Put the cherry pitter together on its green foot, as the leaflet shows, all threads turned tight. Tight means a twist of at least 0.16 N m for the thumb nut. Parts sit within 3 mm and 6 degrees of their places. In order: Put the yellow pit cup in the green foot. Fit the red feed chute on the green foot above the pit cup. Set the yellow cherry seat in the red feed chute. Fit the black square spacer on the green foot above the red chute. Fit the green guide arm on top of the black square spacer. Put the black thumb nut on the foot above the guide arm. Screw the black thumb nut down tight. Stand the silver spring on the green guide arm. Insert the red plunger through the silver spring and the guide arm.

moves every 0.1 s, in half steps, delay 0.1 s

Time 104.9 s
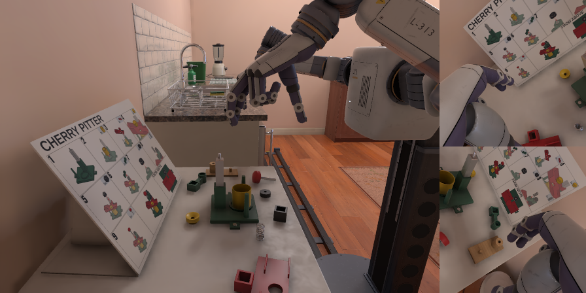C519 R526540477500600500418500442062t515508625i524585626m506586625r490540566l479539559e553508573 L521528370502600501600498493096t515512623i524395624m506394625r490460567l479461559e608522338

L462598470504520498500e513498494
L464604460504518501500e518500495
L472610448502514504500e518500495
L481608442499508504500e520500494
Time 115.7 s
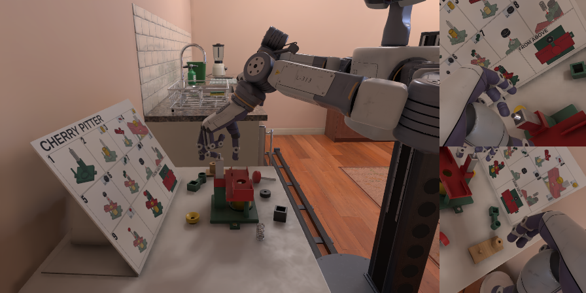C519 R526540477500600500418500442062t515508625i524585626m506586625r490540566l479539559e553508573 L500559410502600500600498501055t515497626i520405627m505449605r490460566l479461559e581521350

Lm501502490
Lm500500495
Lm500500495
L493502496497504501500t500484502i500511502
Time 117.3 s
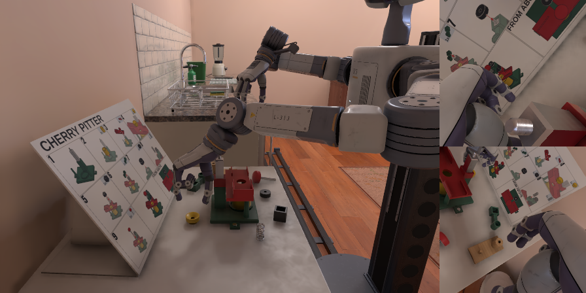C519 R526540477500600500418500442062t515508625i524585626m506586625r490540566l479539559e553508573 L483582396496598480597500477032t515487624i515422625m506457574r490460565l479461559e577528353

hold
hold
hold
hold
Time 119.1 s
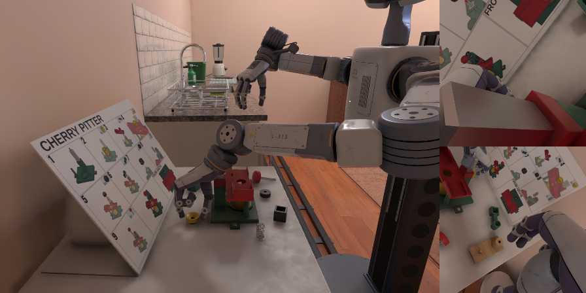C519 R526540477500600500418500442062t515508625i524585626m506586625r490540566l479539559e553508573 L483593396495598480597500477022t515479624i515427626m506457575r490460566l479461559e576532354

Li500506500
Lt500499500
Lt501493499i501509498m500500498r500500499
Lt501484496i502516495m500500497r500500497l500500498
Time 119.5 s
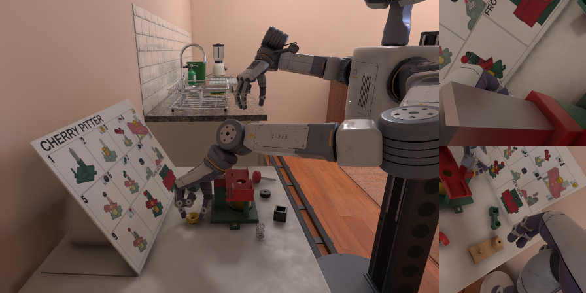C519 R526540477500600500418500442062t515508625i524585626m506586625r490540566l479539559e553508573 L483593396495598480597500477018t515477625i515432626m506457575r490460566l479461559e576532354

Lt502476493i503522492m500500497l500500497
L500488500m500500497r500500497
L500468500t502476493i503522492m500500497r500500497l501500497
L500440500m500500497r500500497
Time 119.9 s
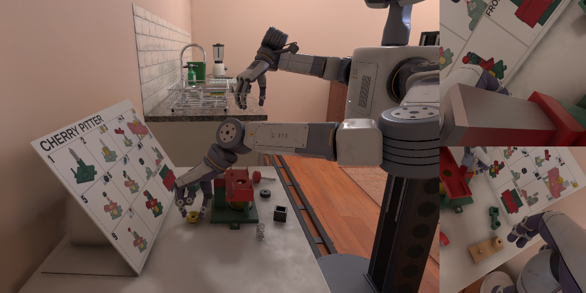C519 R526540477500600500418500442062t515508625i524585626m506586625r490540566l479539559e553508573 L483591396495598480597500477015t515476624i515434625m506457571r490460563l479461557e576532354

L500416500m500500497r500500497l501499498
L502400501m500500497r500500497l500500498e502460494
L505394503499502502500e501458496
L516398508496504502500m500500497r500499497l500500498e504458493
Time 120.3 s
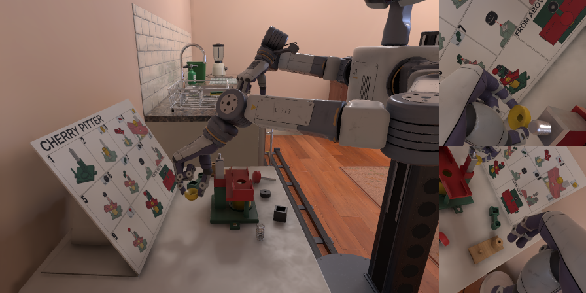C519 R526540477500600500418500442062t515508625i524585626m506586625r490540566l479539559e553508573 L483573396495598480597500477015t515476624i515434625m506456567r491460560l479460554e577527353

L534404517492506502500
L556418527486508503500m500500497
L573432538480512506500m500499498r499499499l500499499
L585448541477516506500
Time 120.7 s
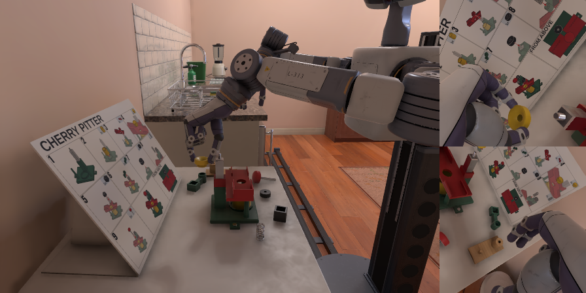C519 R526540477500600500418500442062t515508625i524585626m506586625r490540566l479539559e553508573 L491555400491596473596501472015t515476624i515434625m506456564r491459557l479460552e579519351

L589456544477516506500
L584476540480514506500m500499499r500499499l500499499
L572504535481512507500
L552532527486510503500
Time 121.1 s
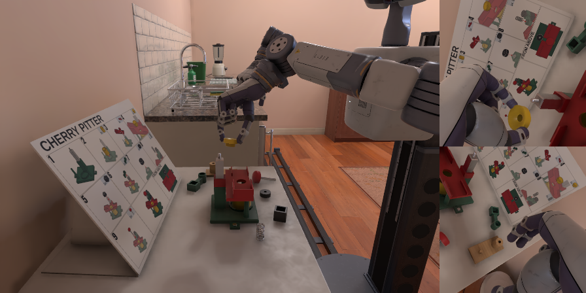C519 R526540477500600500418500442062t515508625i524585626m506586625r490540566l479539559e553508573 L509547408482590459592501462016t515476624i515434625m506455563r490458556l478459551e582516349

L528550516493506500500
L510556507e500514500
L503558502498500499500e501514498
L500554500e501514498
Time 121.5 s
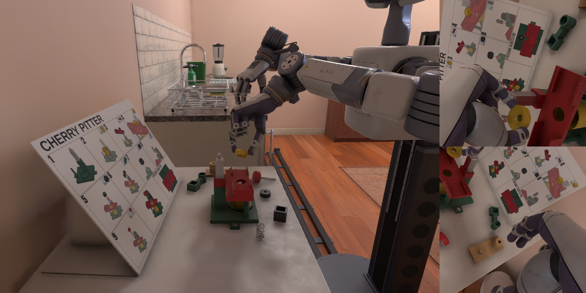C519 R526540477500600500418500442062t515508625i524585626m506586625r490540566l479539559e553508573 L514557411480587456591500459016t515476624i515434625m506455562r490458556l478459551e583518348

L500554500
L498548499
L500546500
L500532500
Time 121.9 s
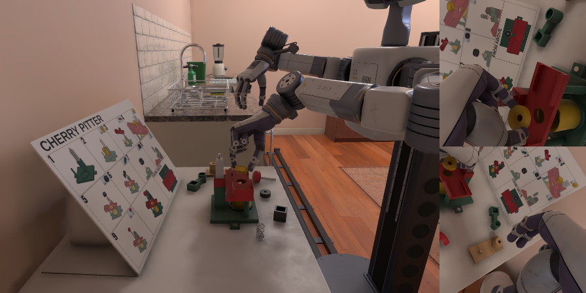C519 R526540477500600500418500442062t515508625i524585626m506586625r490540566l479539559e553508573 L514567411480587455591499459016t515476624i515434625m506455562r490458556l478459551e583522348

L500516500
hold
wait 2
L500504500
L499508502
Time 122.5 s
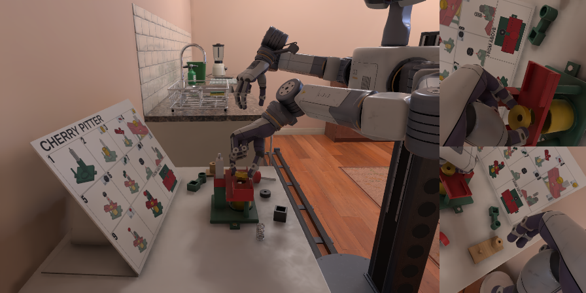C519 R526540477500600500418500442062t515508625i524585626m506586625r490540566l479539559e553508573 L514571411480587455591499459016t515476624i515434625m506455562r490458556l478459551e583524348

L499510502
L501508503
L502504504504500498500
L502502504509500497500
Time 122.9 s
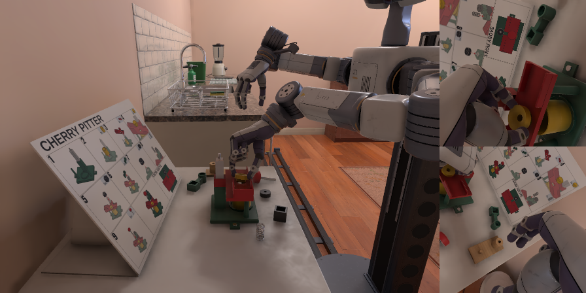C519 R526540477500600500418500442062t515508625i524585626m506586625r490540566l479539559e553508573 L514572411480587455591499459016t515476624i515434625m506455562r490458556l478459551e583524349

L499502497520500492500
L498502492530500486500
R500500500 L496500488534502484500
L494500487530502486500
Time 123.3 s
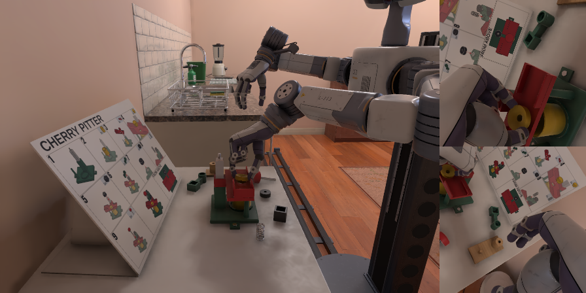C519 R526540477500600500418500442062t515508625i524585626m506586625r490540566l479539559e553508573 L514573412485593467591499459016t515476624i515434625m506455562r490458556l478459551e587524346

L495500492520502492500
hold
hold
hold
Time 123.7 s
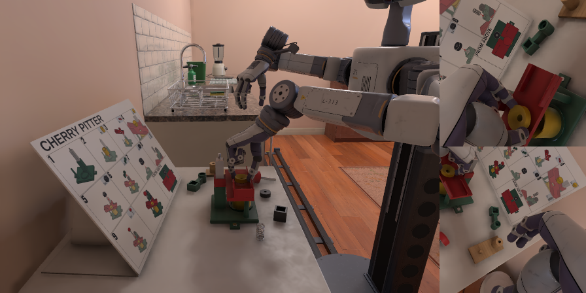C519 R526540477500600500418500442062t515508625i524585626m506586625r490540566l479539559e553508573 L513573411492598481590500457016t515476624i515434625m506455562r490458556l478459551e591524344

hold
Lt500488497i502511497r500499500
Lt500499500i500501500r500500499
Lt500502500i500498500r500501500
Lt501504500i500496500r500501500
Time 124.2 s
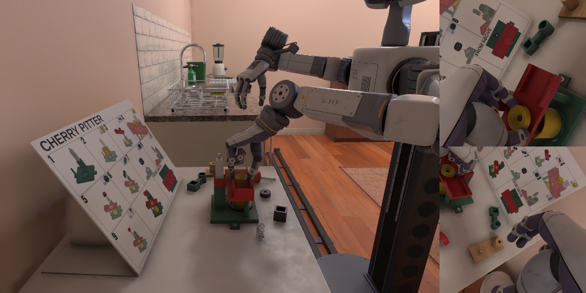C519 R526540477500600500418500442062t515508625i524585626m506586625r490540566l479539559e553508573 L513573411492598481590500457018t514477624i515433626m506455562r490458556l478459551e591524344

Lt500508500i500491500m500501503r500501502l500501501
Lt500507500i500491500m500501506r500501504l500502505
Lt500503500i500494500m500500507r500501507l500501504
Li500499500m500500506l500501503
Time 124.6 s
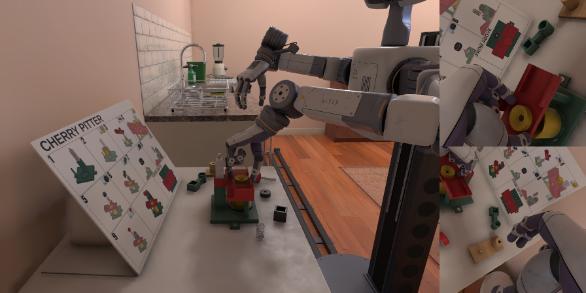C519 R526540477500600500418500442062t515508625i524585626m506586625r490540566l479539559e553508573 L513573411491598481590500457029t515484624i515424626m506456566r490460559l478460553e591524344

L500492500m500500505l500500502
L503480499m500501504r500500502
L512472500m500501503r500500502l501500502
L529478500r500500502
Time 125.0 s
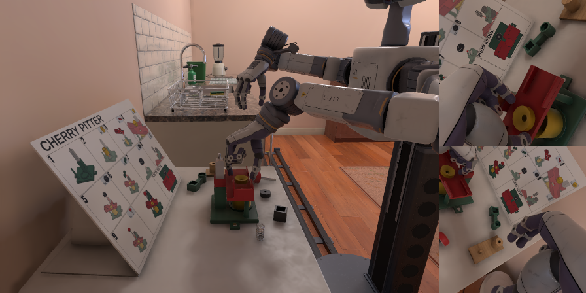C519 R526540477500600500418500442062t515508625i524585626m506586625r490540566l479539559e553508573 L514571411491598481590500457028t515483624i515424626m506456573r490460564l478460556e591523344

L536488500r500500502l500500502
L533500500l500500502
L522504500
L510504499
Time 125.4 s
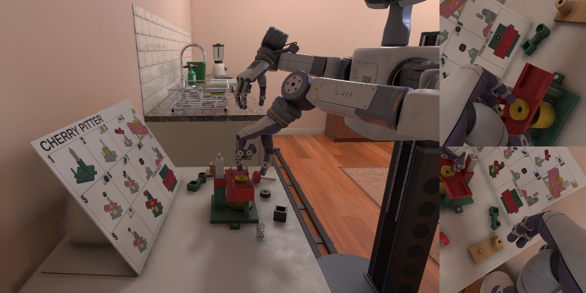C519 R526540477500600500418500442062t515508625i524585626m506586625r490540566l479539559e553508573 L520569411491598481590500457028t515483624i515424626m506457574r490460566l478461559e595523342

hold
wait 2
Lt500503501i501495501m500500505
Lt500511501i503486501m499495523
Lt500521500i506480500m498471544
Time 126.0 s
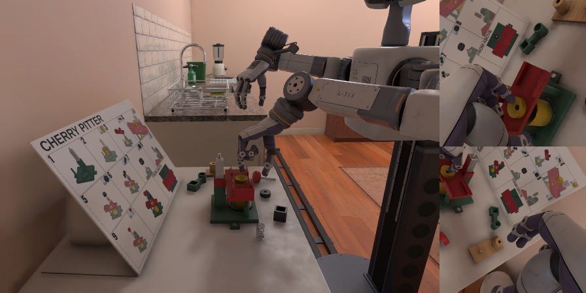C519 R526540477500600500418500442062t515508625i524585626m506586625r490540566l479539559e553508573 L521569410491598481590500457029t515484625i515423626m506457575r490460566l478460559e596523342

Lt500525498i506477498m499448544
Li506483498m500444528
Lm502464508
Lm502482500
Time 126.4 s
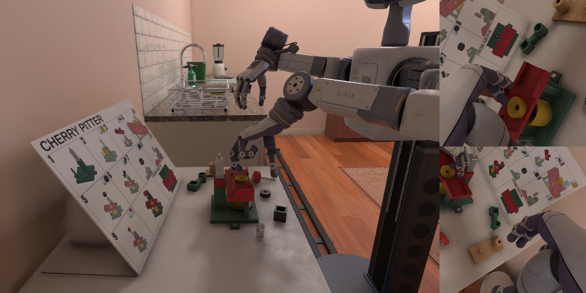C519 R526540477500600500418500442062t515508625i524585626m506586625r490540566l479539559e553508573 L521569410491598481590500457090t515509624i522397625m505411625r490460566l478460559e596523342

hold
hold
Lm500499500
hold
L500496500t500490501i500505500m500507500
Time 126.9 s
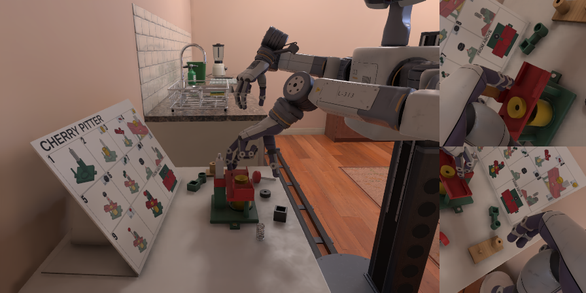C519 R526540477500600500418500442062t515508625i524585626m506586625r490540566l479539559e553508573 L521569411491598481590500457096t515512623i523396625m507394625r490460566l478460559e596523342

L500478500t500489501i500512500m500513500
L500456500t500486501m500513500e498482499
L507430497503498499500t500488500m500512500e504476498
L517416489504496498500t500488500i501508499m500512500e519472493
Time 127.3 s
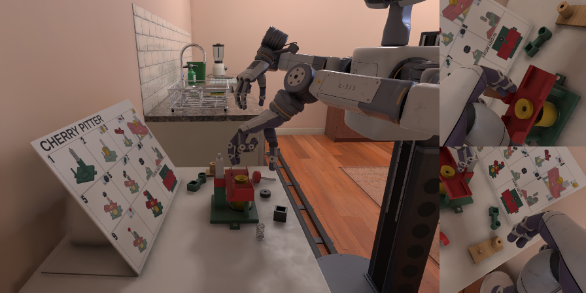C519 R526540477500600500418500442062t515508625i524585626m506586625r490540566l479539559e553508573 L521563410491598481591500457076t515499624i523408626m506406625r490460566l478460559e596521342

L540418471512492496500t500489500i500512500m500512500
L559434457520490492500t500495500i500507500m500505500
L569458449524488489500t500496500i500506500m500505500
L564482453523488491500i500501500m500501500
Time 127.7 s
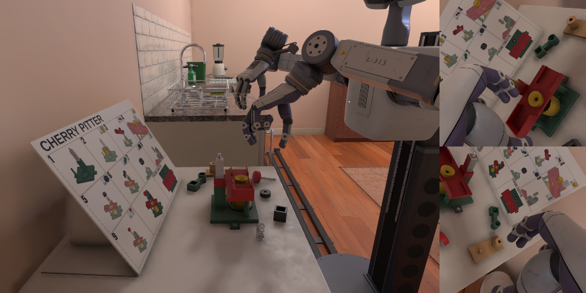C519 R526540478500600500418500442062t515508625i524585626m506586625r490540566l479539559e554508573 L530548405496600491593500463055t515488624i524418625m506418625r490460566l478460559e605517339

L539520470515492495500t501491499i500505500m500505499r500499498l500500499
L515552488507496497500t500497500i500502500m500502500r499500500l500500501
L501568498t501489499i500507500m500507499r500500498l501500499
L498568499t500504500i500499500m500499500r500500501l501500501
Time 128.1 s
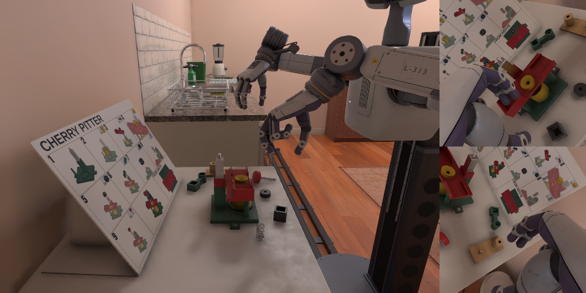C519 R526540477500600500418500442062t515508625i524585626m506586625r490540566l479539559e553508573 L538553400500600500595501468045t515482624i524421625m506422625r490460565l478461559e620518336

L500566500m500498500
L500564500
L500564500i500499500m500499501
L500566500
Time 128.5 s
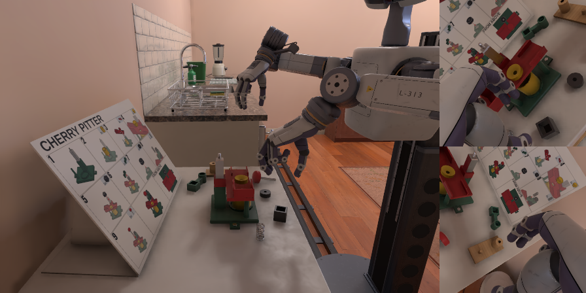C519 R526540477500600500418500442062t515508625i524585626m506586625r490540566l479539559e553508573 L537567400500600500595500468049t515485624i524421625m506421625r490460566l479461559e622520336

L500566500
L500564500
L500556500
L500544500
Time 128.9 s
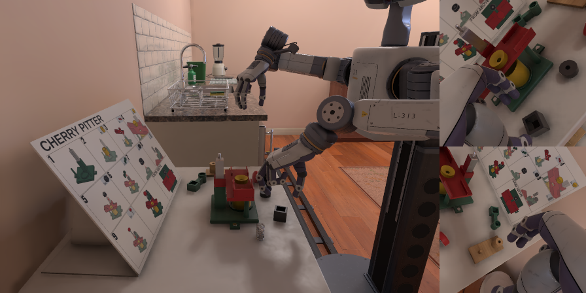C519 R526540477500600500418500442062t515508625i524585626m506586625r490540566l479539559e553508573 L537580400500600500595500468050t515486624i524421625m506421625r490460566l479461559e621521336

L500524500
L500508500
hold
hold
L500516500t500496500i500504500m500504500
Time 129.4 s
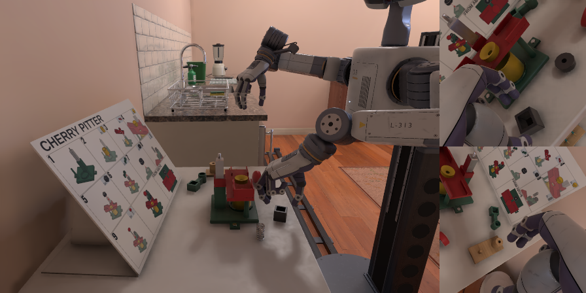C519 R526540477500600500418500442062t515508625i524585626m506586625r490540566l479539559e553508573 L537584400500600500595500468050t515486624i524421625m506421625r490460566l479461559e621522336

L500532500t500493500i500503500m500503499
L500538500t500496500i500503500m500503500
L500532500500502500500t500493499i500503499m500504499r500500499l500500499
L501518498t499500500i500501500m500501500r500501500l500501500
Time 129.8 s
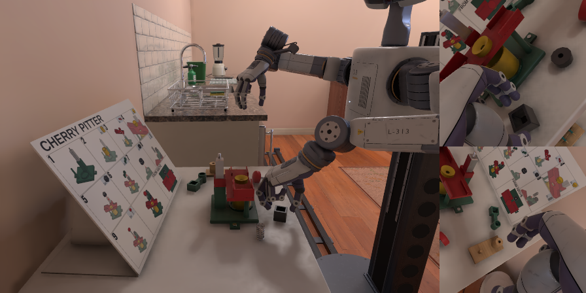C519 R526540477500600500418500442062t515508625i524585626m506586625r490540566l479539559e553508573 L537589400500600500595500468042t515481624i524424625m506424625r490460566l479461559e619522336

Lt500501500
Lt500503501r500500501l500500501
hold
hold
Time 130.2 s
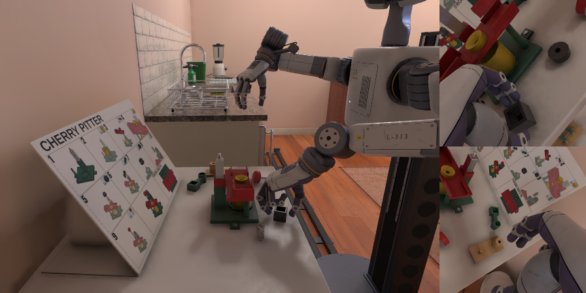C519 R526540477500600500418500442062t515508625i524585626m506586625r490540566l479539559e553508573 L538592399500600500594500467041t515482624i524425625m506425625r490460566l479461560e619523336

Lt500495500i500505500m500504500
Lt500494500
Lm500504500
Lt500495500i500505500m500504500
Lt500496500m500504500
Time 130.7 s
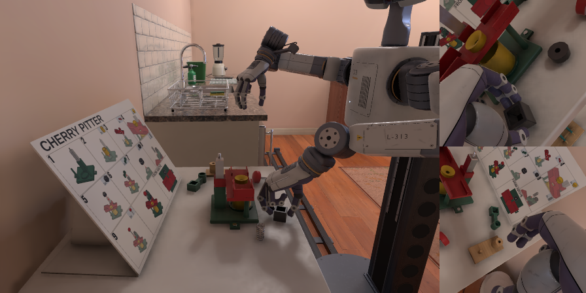C519 R526540477500600500418500442062t515508625i524585626m506586625r490540566l479539559e553508573 L538592399500600500594500467031t515476624i524430625m506429625r490460566l479461560e619523336

Lt500496500i500505500m500504500
Lt500501500i500499500m500504500
Lt500495499i500502500m500501500r500500499l500500499
Lt501488497i499505499m500503499r500500497l500500498
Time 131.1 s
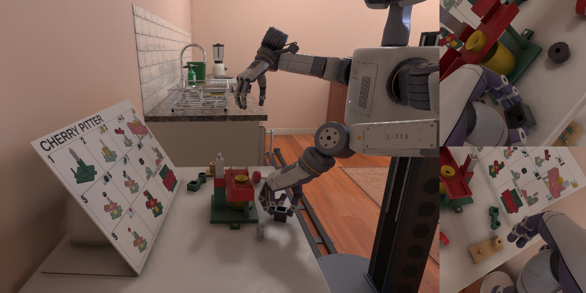C519 R526540477500600500418500442062t515508625i524585626m506586625r490540566l479539559e553508573 L538592399500600500594500467028t515476625i524432625m506433625r490460566l479461560e619523336

Lt501481495i499508498m500506498l501500497
L500490500i499508498m500507497r500500497
L500470500t502482495i499510497m499509497r500500497l501500497
L499442502r500500497
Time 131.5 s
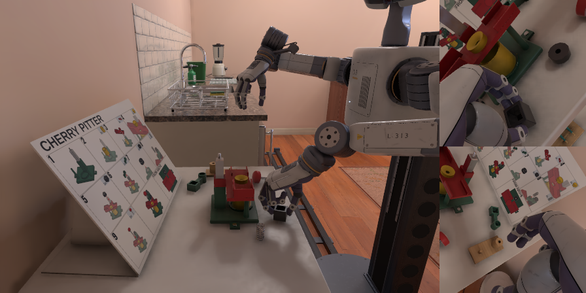C519 R526540477500600500418500442062t515508625i524585626m506586625r490540566l479539559e553508573 L538590399500600500594500467025t515473624i524433625m507432625r490460563l479461557e619523336

L499418502r500500497l500500498
L496404502i499509498m500508497r500500497l500500498
L491398503500498500500
L474404507498492499500r500499497l500499498
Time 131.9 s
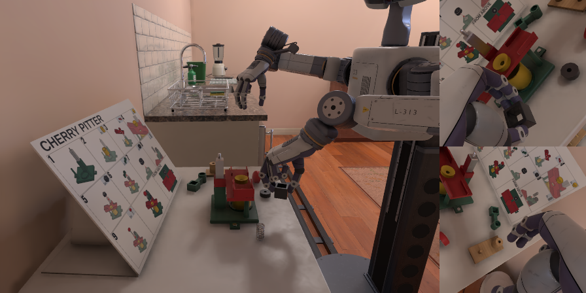C519 R526540477500600500418500442062t515508625i524585626m506586625r490540566l479539559e553508573 L537573400499600500594501467025t515473624i524433625m506433625r491460560l479461554e622521336

L451414513498486499500e433492507
Re500498500 L429428521501482498500e411488516
L413444524501478498500r499499499l500499498e399486523
L407456525500476500500
